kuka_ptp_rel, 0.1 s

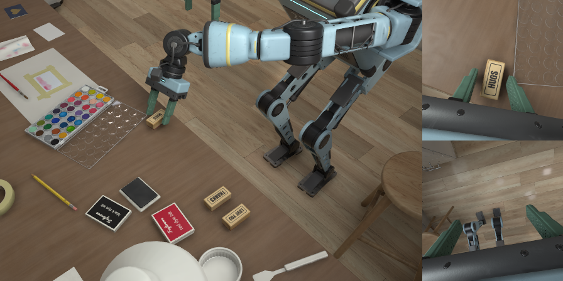R joints 152 38 -85 106 -66 102 -108, 473 -157 187, 0 0 -100, 0 -100 0, 110. L joints 136 -9 -106 46 80 -71 70, 731 -35 26, 48 8 -87, 19 -98 1, 50. Torso joints 215. Camera 1155 691 820, -44 -52 -73, -76 65 0

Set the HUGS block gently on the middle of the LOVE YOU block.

L: PTP_REL {A1 0.01, A2 0.00, A3 0.02, A4 -0.08, A5 0.01, A6 0.00, A7 -0.10}
L: GRIP(10.0)
